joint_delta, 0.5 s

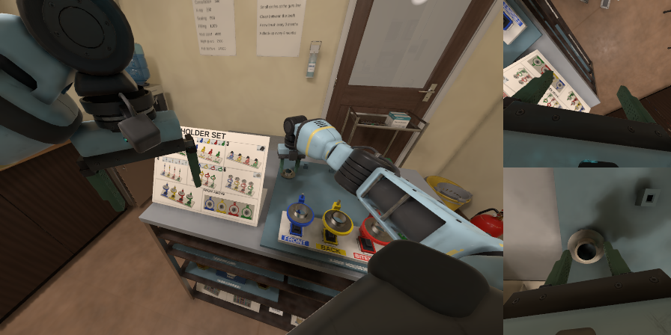R joints 100 35 -60 35 65 -93 -156, 644 -463 903, -1 0 -100, -46 -89 0, 55. L joints 123 9 -66 91 101 -115 86, 432 5 1161, 0 0 -100, 0 100 0, 110. Torso joints 432. Base. Camera 178 -40 1358, 72 -37 -59, -45 -89 0

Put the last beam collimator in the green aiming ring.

R493497501494499509497500
